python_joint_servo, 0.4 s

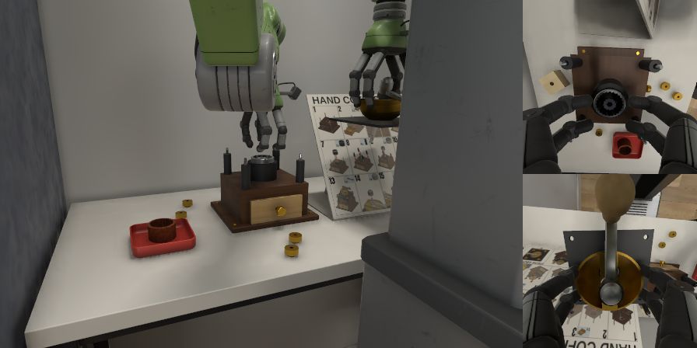R joints 5 -66 94 90 107 162 7, 325 -221 258, 0 0 -100, -8 100 0, 79, tips 19 -48 147, 18 46 147, -18 46 147, -18 -48 147. L joints -29 8 19 88 115 154 143, 453 -14 147, 0 0 -100, -100 1 0, 43, tips 19 30 130, 18 -30 131, -18 -30 130, -18 30 130. Torso joints 833. Base. Camera -238 289 287, 89 -39 -25, -40 -92 0
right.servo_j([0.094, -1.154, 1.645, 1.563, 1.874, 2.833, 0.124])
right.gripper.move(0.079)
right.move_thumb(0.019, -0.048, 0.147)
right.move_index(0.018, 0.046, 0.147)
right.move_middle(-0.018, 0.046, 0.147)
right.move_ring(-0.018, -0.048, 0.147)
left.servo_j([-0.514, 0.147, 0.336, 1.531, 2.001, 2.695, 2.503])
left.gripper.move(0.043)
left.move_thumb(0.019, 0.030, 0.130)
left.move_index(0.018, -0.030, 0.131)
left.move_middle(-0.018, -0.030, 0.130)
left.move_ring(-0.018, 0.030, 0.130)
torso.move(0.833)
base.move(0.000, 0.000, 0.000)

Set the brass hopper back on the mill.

right.servo_j([0.051, -1.155, 1.648, 1.562, 1.867, 2.841, 0.134])
right.gripper.move(0.064)
right.move_thumb(0.019, -0.030, 0.146)
right.move_index(0.020, 0.014, 0.142)
right.move_middle(-0.016, 0.014, 0.141)
right.move_ring(-0.016, -0.014, 0.141)
left.servo_j([-0.505, 0.129, 0.391, 1.514, 1.948, 2.755, 2.442])
left.move_thumb(0.019, 0.029, 0.130)
left.move_index(0.018, -0.029, 0.130)
left.move_middle(-0.018, -0.029, 0.130)
